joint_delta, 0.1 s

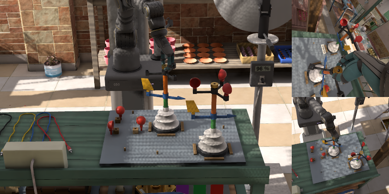R joints -4 26 24 67 -8 66 -6, 528 194 1153, -20 -12 -97, 83 50 -23, 21, tips 12 23 104, 18 56 105, 3 57 105. Torso joints 586. Base. Camera 2282 200 1891, -89 -4 -45, -3 100 -3

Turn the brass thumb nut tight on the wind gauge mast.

R412480419516411508820485t501511497i500494498m500496499 B500500500
